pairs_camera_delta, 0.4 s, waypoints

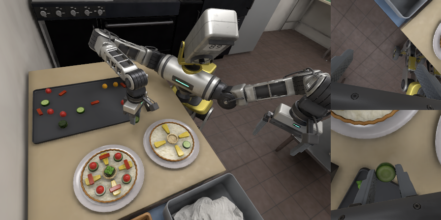R -126 35 761, -14 66 74, -35 67 -66, 33. L 345 98 572, -14 66 74, -83 -48 27, 110. Base. Camera 675, 14 -66 -74

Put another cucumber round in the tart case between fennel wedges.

R: position x=+79 y=+35 z=-7 rotation rx=-0.1 ry=+0.1 rz=-0.2 grip=-1 | L: position x=+0 y=+0 z=+0 | base forward=+0 left=+0 turn_left=+0.0
